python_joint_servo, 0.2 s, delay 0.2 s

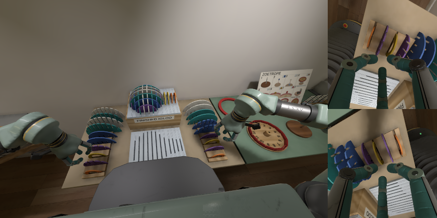R joints 72 75 -84 131 -133 102 79, 337 -345 171, 0 0 -100, -60 80 0, 22, tips 0 -19 146, 16 10 146, -16 10 146. L joints 57 76 -70 135 -137 105 78, 316 346 164, 0 0 -100, 60 80 0, 22, tips 0 19 146, 16 -10 146, -16 -10 146. Torso joints 451. Base. Camera 101 -9 683, 65 -7 -75, -11 -99 0
right.servo_j([1.262, 1.302, -1.473, 2.295, -2.317, 1.780, 1.377])
right.gripper.move(0.022)
right.move_thumb(0.000, -0.019, 0.146)
right.move_index(0.016, 0.010, 0.146)
right.move_middle(-0.016, 0.010, 0.146)
left.servo_j([0.999, 1.335, -1.218, 2.363, -2.388, 1.834, 1.357])
left.gripper.move(0.022)
left.move_thumb(0.000, 0.019, 0.146)
left.move_index(0.016, -0.010, 0.146)
left.move_middle(-0.016, -0.010, 0.146)
torso.move(0.451)
base.move(0.000, 0.000, 0.000)

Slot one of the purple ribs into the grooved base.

right.servo_j([1.293, 1.209, -1.528, 2.134, -2.306, 1.729, 0.887])
right.move_index(0.016, 0.010, 0.147)
right.move_middle(-0.016, 0.010, 0.147)
left.servo_j([0.968, 1.331, -1.294, 2.345, -2.422, 1.739, 0.963])
left.move_index(0.017, -0.009, 0.146)
left.move_middle(-0.017, -0.009, 0.146)
